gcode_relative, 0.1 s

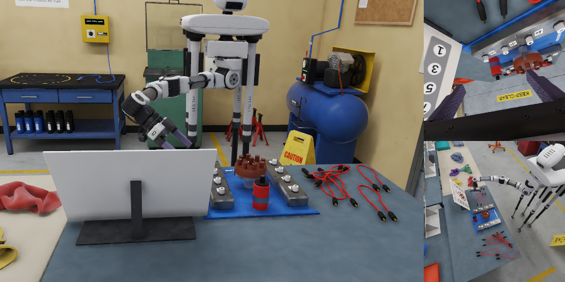R 851 -251 187, 25 74 -63, -94 33 1, 110. Base. Camera 1935 -317 605, -93 14 -33, 14 99 4

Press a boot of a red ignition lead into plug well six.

G91 G1 X0.0 Y0.0 Z-8.7
